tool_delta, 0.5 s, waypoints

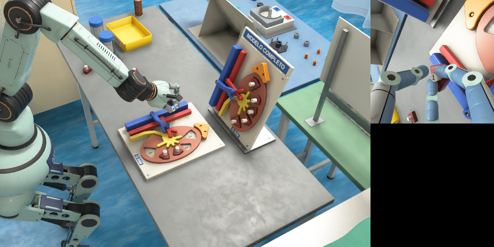R -35 989 1047, 49 70 52, -60 70 -38, 13, tips 0 -15 147, 13 7 147, -13 7 147. Base. Camera 1104, 0 73 68, 100 0 0

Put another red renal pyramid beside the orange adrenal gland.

R587512502495452435487t500500500i496499499m505499498 B500500500
